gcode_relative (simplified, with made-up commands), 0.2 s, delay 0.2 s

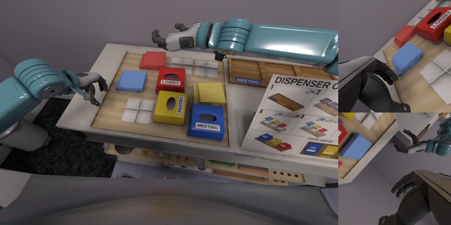R 590 25 305, 91 40 -13, -41 89 -20, 56, tips 15 11 124, 21 82 125, 4 82 125. L 439 279 138, 0 0 -100, -100 5 0, 56, tips 15 -12 124, 21 -82 125, 4 -82 125. Base. Camera 122 3 565, 51 2 -86, 4 -100 0

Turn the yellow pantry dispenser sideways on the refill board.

T1 G91 G1 X-17.9 Y-13.4 Z-38.1 A-0.6 B16.3 C-6.7 S55.9
T2 G91 G1 X0.0 Y0.0 Z0.0 A0.0 B0.0 C0.0 S55.8
